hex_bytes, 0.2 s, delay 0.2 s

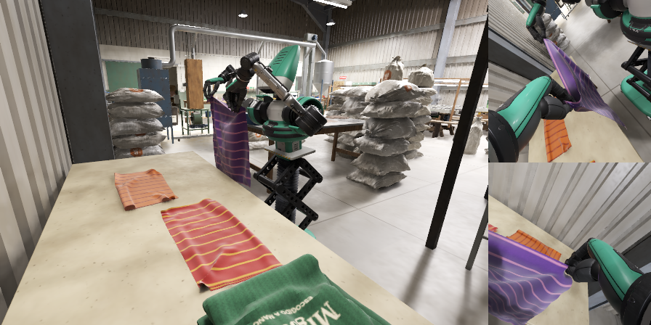R -196 42 1399, -24 93 -27, -80 -34 -49, 0, tips 12 46 123, 22 49 125, 2 47 126, -12 47 122, -28 49 109. L -26 83 1088, -7 100 3, 45 6 -89, 0, tips 10 -48 122, 21 -50 126, 4 -54 127, -12 -47 122, -27 -49 110. Base. Camera 1268, 0 29 96, 100 -1 0

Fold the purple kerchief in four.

7ED87E897800800800FFF80080080080080080080080080080080080080080080075A8068767F178B7BCFF9800800800800800800800800800800800800800800800800800800
